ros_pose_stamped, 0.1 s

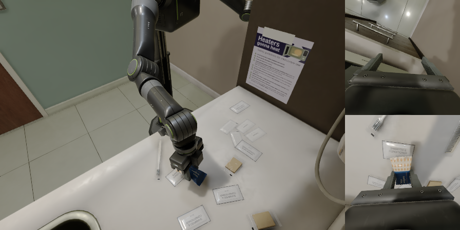R 556 -626 52, 14 0 -99, -1 100 -1, 37. L 607 428 91, 0 0 -100, 0 100 0, 110. Camera 724 -884 616, -47 54 -70, 80 59 -8
right_pose: {position: {x: 0.5563, y: -0.6263, z: 0.0516}, orientation: {x: -0.004, y: 0.998, z: -0.003, w: 0.070}}
right_gripper: {position: 0.0370}
left_pose: {position: {x: 0.6069, y: 0.4277, z: 0.0909}, orientation: {x: 0.000, y: -1.000, z: -0.001, w: 0.001}}
left_gripper: {position: 0.1100}

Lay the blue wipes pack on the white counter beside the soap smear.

right_pose: {position: {x: 0.5558, y: -0.6265, z: 0.0654}, orientation: {x: -0.004, y: 0.998, z: -0.002, w: 0.070}}
right_gripper: {position: 0.0388}
left_pose: {position: {x: 0.6070, y: 0.4278, z: 0.0907}, orientation: {x: 0.000, y: -1.000, z: 0.000, w: 0.001}}
